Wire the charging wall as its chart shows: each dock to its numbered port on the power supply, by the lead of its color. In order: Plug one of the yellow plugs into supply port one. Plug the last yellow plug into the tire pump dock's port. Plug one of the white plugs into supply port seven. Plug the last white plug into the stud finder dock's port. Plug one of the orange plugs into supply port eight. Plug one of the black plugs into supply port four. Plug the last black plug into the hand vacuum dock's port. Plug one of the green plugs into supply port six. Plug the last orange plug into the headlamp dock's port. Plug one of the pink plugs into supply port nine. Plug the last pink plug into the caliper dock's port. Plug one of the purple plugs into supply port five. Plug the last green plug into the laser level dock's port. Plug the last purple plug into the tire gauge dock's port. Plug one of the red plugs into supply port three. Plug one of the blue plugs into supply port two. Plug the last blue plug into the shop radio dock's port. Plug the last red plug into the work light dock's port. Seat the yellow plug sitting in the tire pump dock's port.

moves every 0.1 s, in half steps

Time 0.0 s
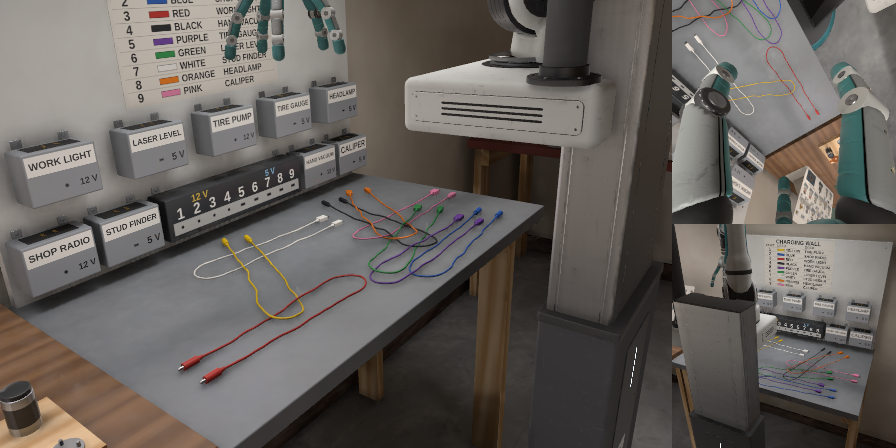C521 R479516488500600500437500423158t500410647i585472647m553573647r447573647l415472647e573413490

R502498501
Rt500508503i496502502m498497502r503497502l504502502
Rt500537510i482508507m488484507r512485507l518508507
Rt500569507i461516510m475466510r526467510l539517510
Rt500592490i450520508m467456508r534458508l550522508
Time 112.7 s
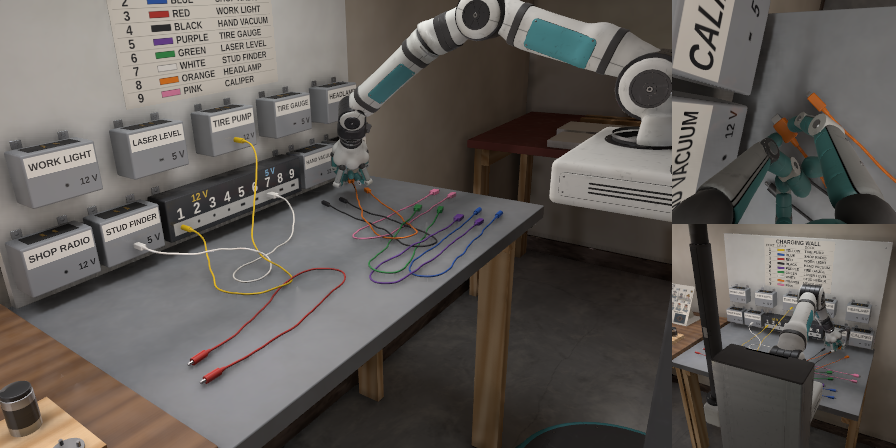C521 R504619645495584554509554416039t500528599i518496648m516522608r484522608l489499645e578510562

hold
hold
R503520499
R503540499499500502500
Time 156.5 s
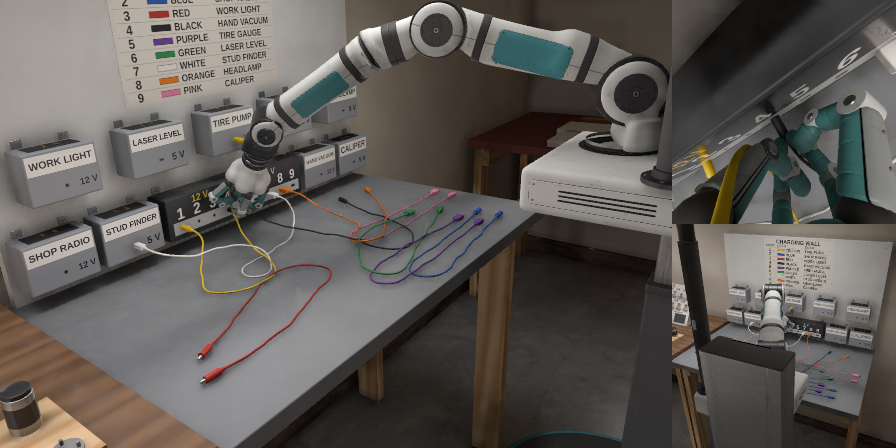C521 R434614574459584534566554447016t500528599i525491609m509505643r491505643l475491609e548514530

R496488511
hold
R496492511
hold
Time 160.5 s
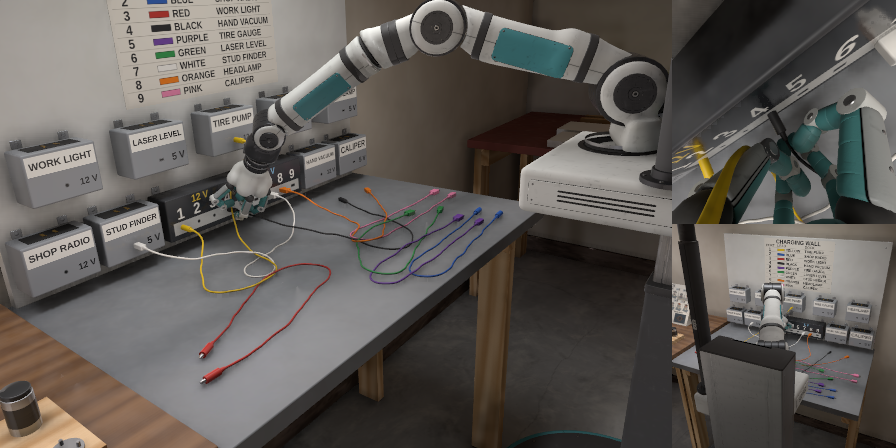C521 R435615573458584535565554447016t500528600i525491609m507509642r494507642l475491609e548513529

Rm492491492r508491492
hold
Rm492494494
Rr508495494
Rm491495494
hold
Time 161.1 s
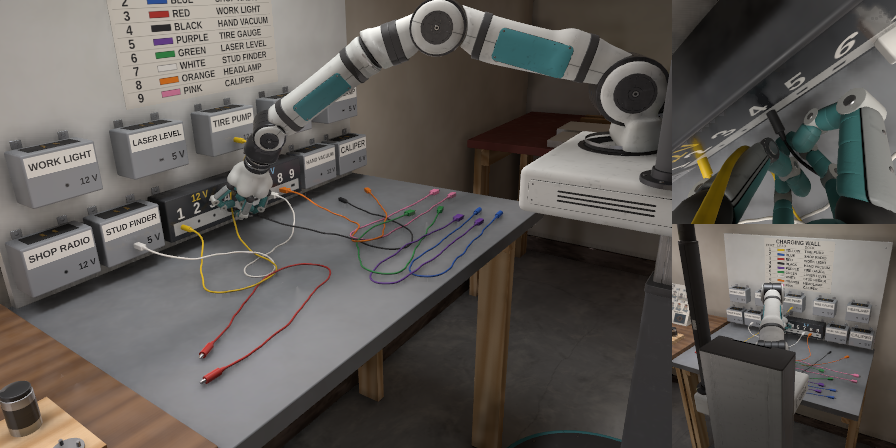C521 R435615573459584535565554447013t500528599i525491609m507505640r495504640l475491609e548513529

hold
R492486512499500502500
R482482521
R483480520
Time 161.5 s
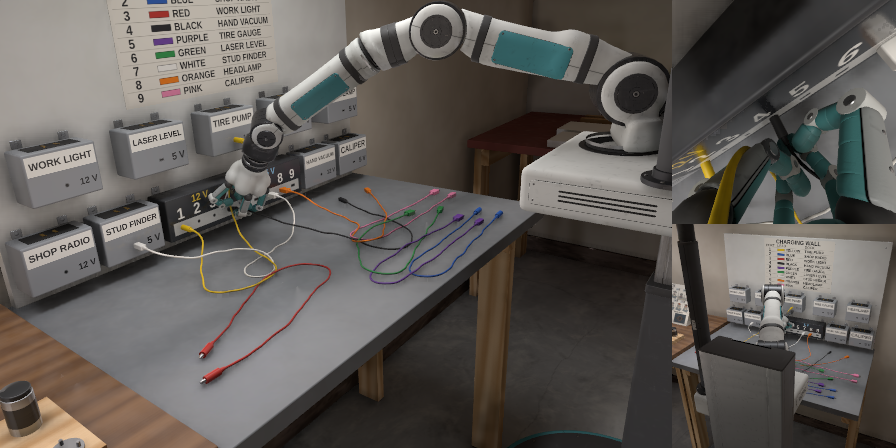C521 R434614574459584534565554446015t500528600i525491609m505509641r496507640l475491609e548515529

R487482515m493492493
R490484511501500504500m494490493r506491493
R490488511m493490493
R489488513r506490493
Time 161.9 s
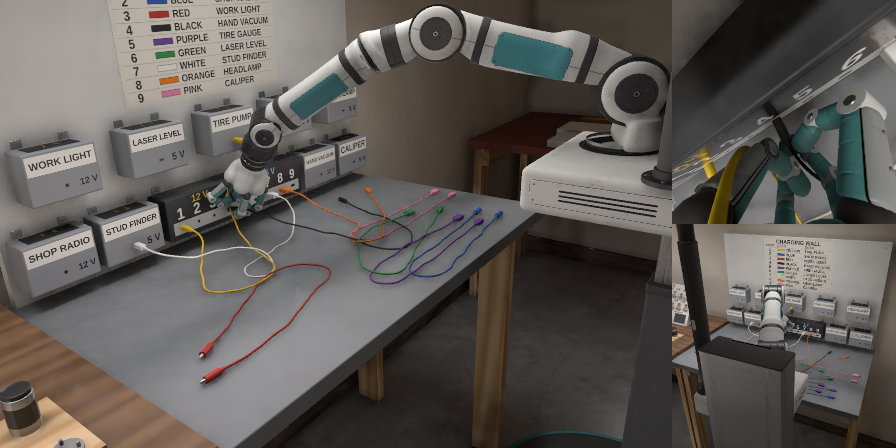C521 R433614575458584534565554446017t500528599i525491609m505511642r496509641l475491609e548516530

R489490513
R489488515
R488486517
hold
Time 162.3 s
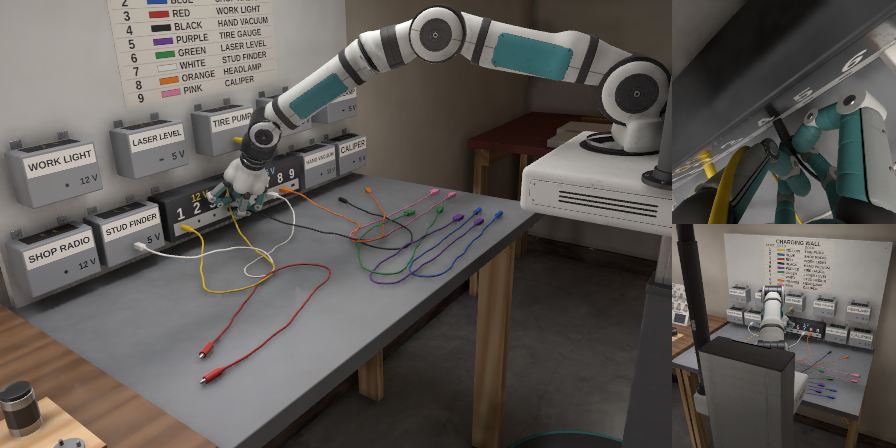C521 R433614575459584534565554446019t500528600i525491609m505512642r496511641l475491608e548516530

R490486518
hold
R490488518
R488490517
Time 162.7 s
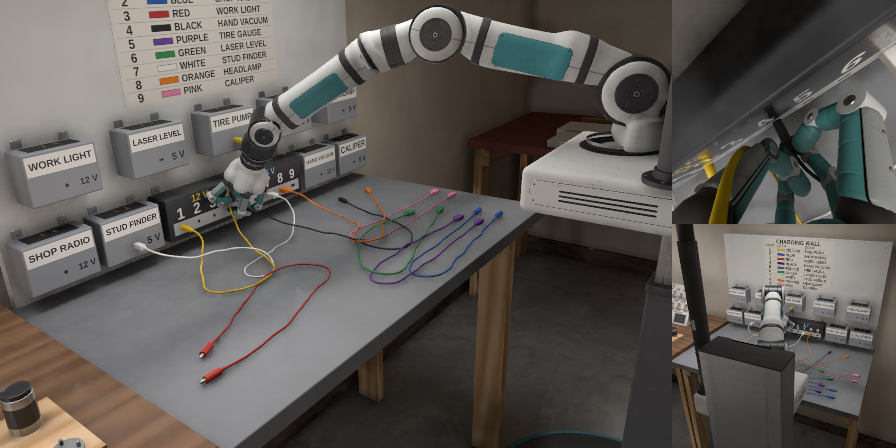C521 R433614575459584534565554446020t500528599i525491609m505513643r495512642l475491608e548516530

R488492517
R487490515
R487488515
hold
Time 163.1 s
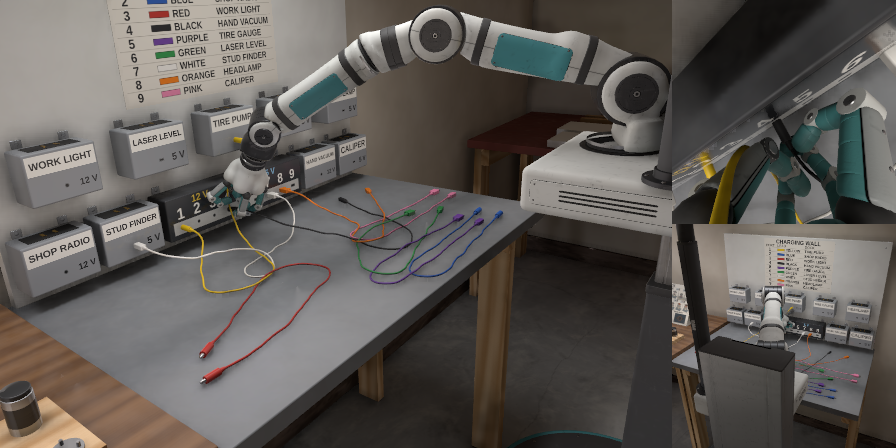C521 R433614575459584534565554446020t500528600i525491609m505513643r496512642l475491608e547517530

hold
Rm504504500r496504500
Rm505504500r495504500
Rm506503500r494503500
Rm509501500r491501500
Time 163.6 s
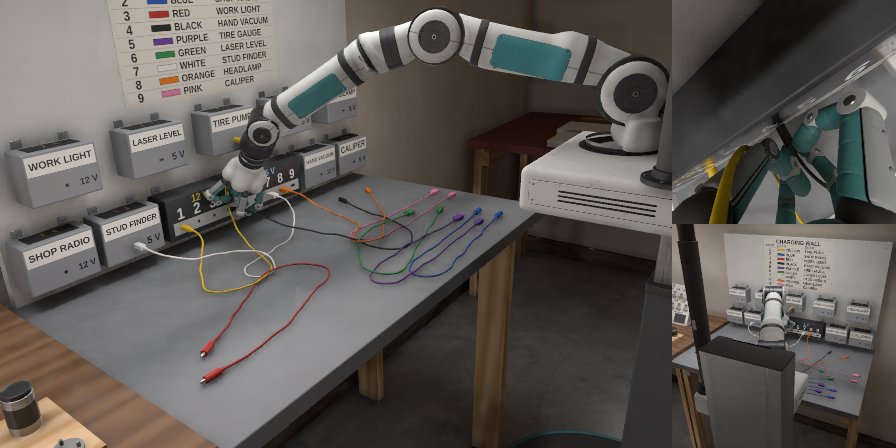C521 R432613577458584534565554446032t500528599i525491609m509520644r491519643l475491608e547517531

Rm510500499r491501499
Rm507502499r493502499
Rm499501499r498503499
Rm495498501r504500502
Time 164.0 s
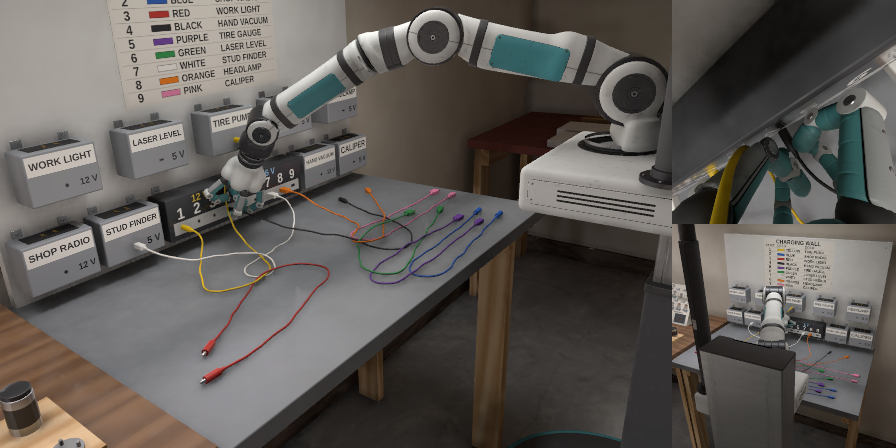C521 R431613577457583535564555447038t500528599i525491609m517520643r483520642l475491608e547517531

Rm494497501r506497501
Rm496495501
Rm496495500r504495501
Rm496495500r503495500
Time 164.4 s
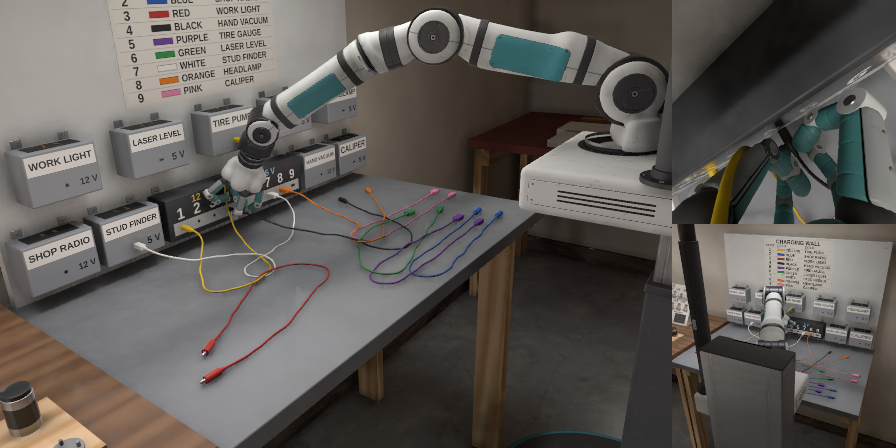C521 R431613577457584535564555447031t500528599i525491609m513517645r487518644l475491608e547517531

R503492499r504495500
R511478491m495496500r504495500
R525462483500500500500m494496500r505496500
R543452466m494498500r505498500
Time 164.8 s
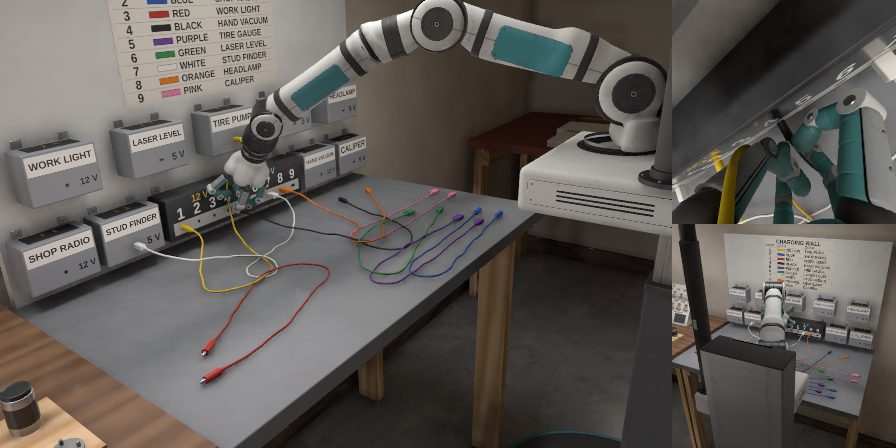C521 R433610576457584534564555446027t500528599i525491609m510515646r489514646l475491608e549511530

R563452451m497500500r503501500
R580464451502500494500m502502500r498503501
R590478458503500492500m504502500
R597490469503500492500r497502501
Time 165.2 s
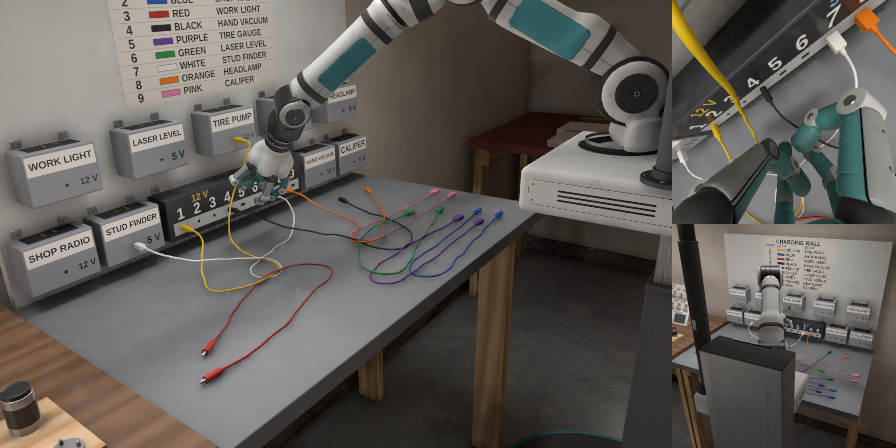C521 R449602565459584535565554447026t500528600i525491609m509515646r490516646l475491608e558492524

R604496480503500491500
R607498489503502491500
R606498499503502492500r499500500
R602500517502506494500
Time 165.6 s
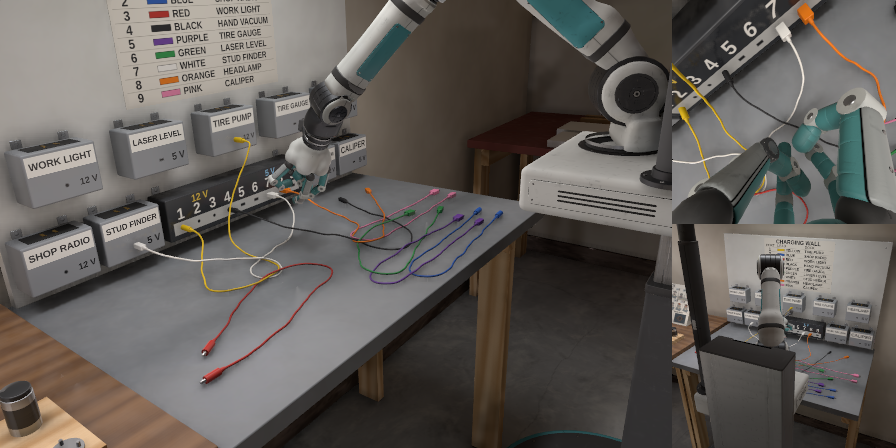C521 R474601563464585538568552448029t500528599i525491609m511516646r488516647l475491608e569479522

R597500537502508494500
R587500556501512496500
R576500570502514501500
R564500580503516503500
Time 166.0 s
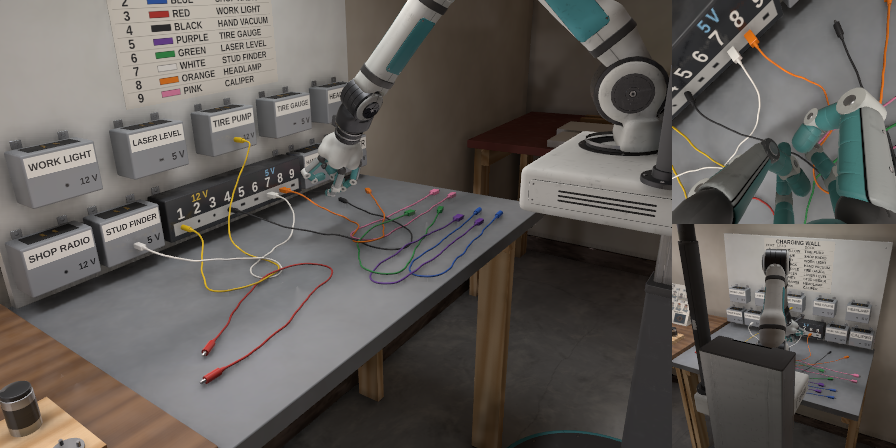C521 R492601577468585542563552442029t500528600i525491609m511516646r488516647l475491608e577473526

R553498587503516505500
R543498592503516505500
R533500596504516508500
R524500599505516510500
